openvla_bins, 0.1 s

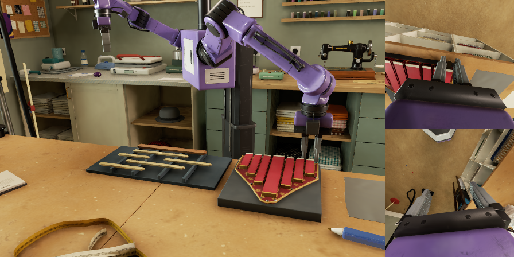R -359 -337 1367, 3 95 31, 23 30 -93, 94. L 329 78 915, 3 95 31, 94 8 -34, 21. Camera 408, -3 -95 -31

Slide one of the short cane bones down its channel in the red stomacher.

128 128 128 128 128 128 255 128 128 128 128 128 128 70
